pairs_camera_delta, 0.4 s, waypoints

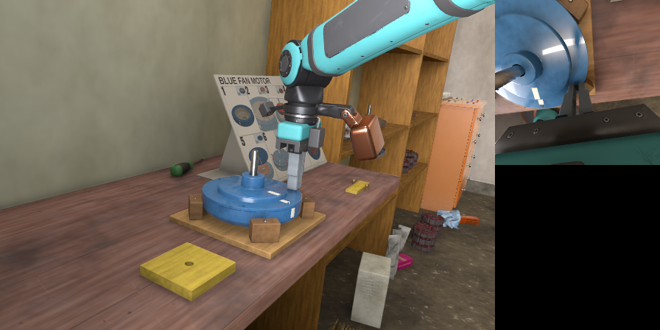R 92 34 759, -7 96 26, 48 -20 85, 7. Camera 297, 7 -96 -26

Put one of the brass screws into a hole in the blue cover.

position x=-1 y=-1 z=+0 rotation rx=-1.4 ry=+12.9 rz=+3.8 grip=+15
